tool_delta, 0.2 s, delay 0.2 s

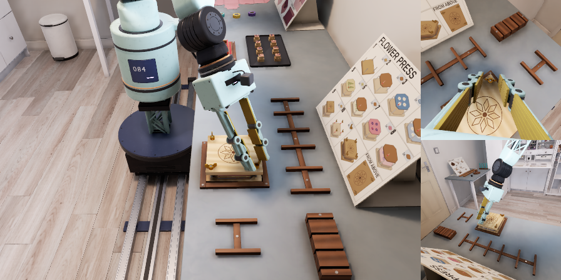R 88 593 612, 36 86 -36, -72 1 -70, 41. Base. Camera 674, -3 65 76, 100 4 0

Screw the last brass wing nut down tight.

R502499498504497492501 B500500500
